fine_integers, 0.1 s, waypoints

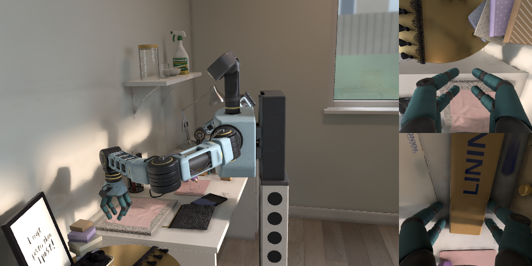R 250 -516 14, 0 0 -100, -99 13 0, 78, tips 18 -48 131, 19 46 131, -19 46 131, -19 -46 131. L 474 258 117, 0 -1 -100, 99 -17 0, 21, tips 19 19 131, 19 -19 131, -19 -19 131, -19 19 131. Base. Camera 9 1430 693, 12 -97 -23, -99 -12 -4
24964,-51566,1362,-20723,23590,28,7763,1796,-4773,13114,1857,4610,13106,-1857,4564,13113,-1857,-4650,13117,47400,25785,11650,23992,20171,-21,2143,1857,1900,13108,1857,-1862,13109,-1857,-1863,13108,-1857,1861,13109,0,0,0

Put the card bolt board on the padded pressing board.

24808,-51856,441,-20888,23506,72,4858,1851,-3705,13117,1857,3079,13101,-1857,3083,13113,-1857,-3067,13118,47410,25558,11756,24066,20120,-93,2205,1857,1933,13129,1857,-1883,13125,-1857,-1883,13125,-1857,1882,13125,-86,-77,-1
